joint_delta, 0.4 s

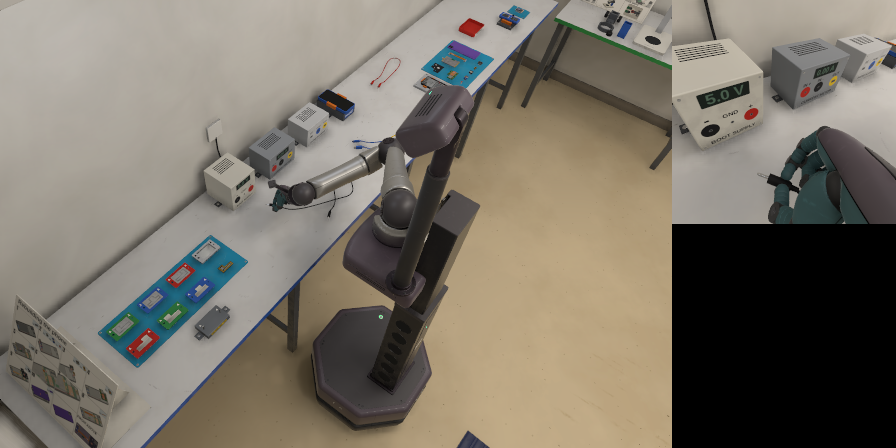R joints 55 106 72 118 28 -81 -43, 533 32 81, 31 35 -88, 59 -80 -11, 0, tips 19 35 106, 19 55 108, 6 45 62, -10 43 56, -22 42 51. Torso joints 836. Base. Camera -295 967 1612, 31 -53 -79, -80 -59 8

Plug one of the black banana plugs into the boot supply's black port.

R362536539396534364673499t501505497i501495497m500499501r500499500l500500500 B500500500
